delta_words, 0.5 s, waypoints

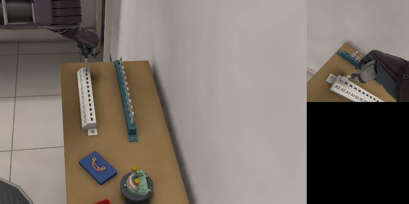R -108 810 1012, 8 100 2, 99 -9 10, 6, tips 13 26 105, 13 53 105, 5 37 62, -9 33 55, -18 33 49. Base. Camera 908, 8 70 71, 99 -12 0

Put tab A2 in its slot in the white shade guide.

R right 96 up 5 near 41 tipnear 1 ccw 2 tipright 1 open 1t500500500i500500500m500500500r500500500l500500500 B500500500
